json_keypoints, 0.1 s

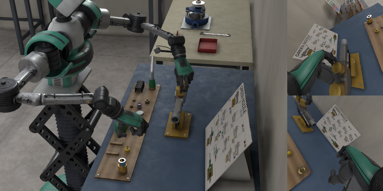R 412 -409 1044, 0 -1 -100, 90 43 0, 27, tips 16 17 107, 16 76 107, 6 44 74, -10 40 66, -21 39 60. L 528 66 987, 0 -3 -100, -49 87 -3, 33, tips 15 -24 124, 24 -72 125, 5 -70 125, -10 -40 61, -20 -39 55. Base. Camera 732 -1568 1969, -19 83 -53, 98 21 -3
{"right": {"points": [412.6, -408.5, 1163.9, 391.1, -419.4, 1044.0, 433.7, -398.9, 1043.9], "thumb": [16.4, 17.5, 106.8], "index": [16.2, 75.9, 107.5], "middle": [5.9, 43.7, 74.0], "ring": [-10.2, 40.3, 66.2], "little": [-21.3, 38.8, 59.9]}, "left": {"points": [527.9, 69.5, 1106.6, 515.6, 88.5, 985.8, 541.2, 42.6, 987.5], "thumb": [15.5, -23.5, 124.0], "index": [24.0, -72.5, 125.5], "middle": [5.4, -69.6, 124.9], "ring": [-9.6, -40.0, 61.0], "little": [-20.5, -39.2, 55.4]}, "base": [0.0, 0.0, 0.000]}

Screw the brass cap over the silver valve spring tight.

{"right": {"points": [412.0, -408.2, 1164.5, 390.5, -419.0, 1044.6, 433.2, -398.5, 1044.4], "thumb": [15.7, 17.7, 106.9], "index": [16.1, 75.9, 107.4], "middle": [6.0, 43.7, 74.1], "ring": [-10.2, 40.5, 66.3], "little": [-21.0, 38.7, 60.0]}, "left": {"points": [529.2, 70.1, 1106.8, 526.9, 84.6, 986.2, 528.6, 47.2, 987.5], "thumb": [17.8, -51.4, 114.9], "index": [21.9, -53.7, 120.6], "middle": [5.4, -54.1, 119.2], "ring": [-9.6, -40.1, 59.3], "little": [-20.5, -39.1, 54.1]}, "base": [-0.1, 0.1, 0.000]}
